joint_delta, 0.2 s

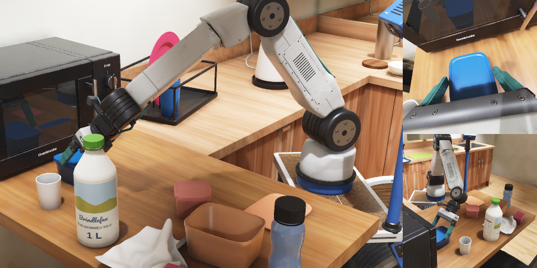R joints -19 31 94 125 -45 101, 951 77 74, 51 -44 -74, -69 -72 -5, 102. Camera 787 1521 732, -10 -92 -38, -99 10 2

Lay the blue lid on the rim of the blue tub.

R490513499457475525495
